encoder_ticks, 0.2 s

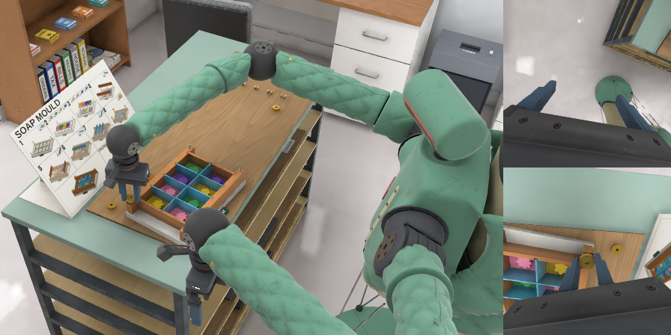R joints 100 8 -99 77 -79 85 146, 840 164 87, 0 0 -100, 98 20 0, 27. L joints 24 116 -8 128 119 -88 31, 466 509 263, 0 0 -100, 0 -100 0, 110. Torso joints 516. Base. Camera 202 1159 1289, 20 -70 -68, -95 -32 5
3188,2143,923,2919,1151,3014,3705,27,2315,3365,1958,3508,3401,1042,2399,110,516,0,0,2048

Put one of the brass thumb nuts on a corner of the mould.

3194,2142,913,2918,1160,3009,3891,42,2316,3365,1959,3508,3401,1042,2399,110,516,0,0,2048
